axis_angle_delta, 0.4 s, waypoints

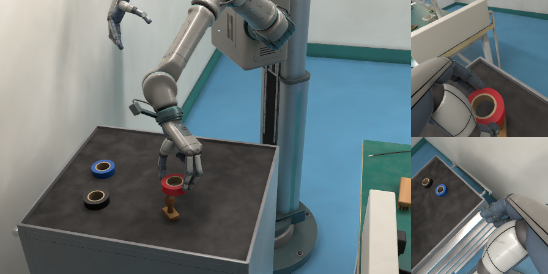R 457 25 246, -33 76 -57, 85 -2 -52, 93, tips 15 -10 122, 21 103 119, 4 105 123, -13 105 119, -28 101 98. L 560 587 105, 34 19 -92, 50 -87 1, 54, tips 15 -12 122, 24 -81 123, 6 -81 123, -8 -28 65, -17 -31 57. Camera 903 1529 873, -34 -76 -55, -90 43 -3

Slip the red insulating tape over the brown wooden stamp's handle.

right position: 0.0 0.0 0.0
left position: 1.5 -0.1 -0.4; rotation: 0.15 -0.62 -0.77 0.3; gripper: 4.0; thumb: 0.1 -1.9 -0.3; index: -0.1 1.2 -0.1; middle: 0.0 1.1 -0.2; ring: 0.0 0.0 0.0; little: 0.1 0.0 0.1
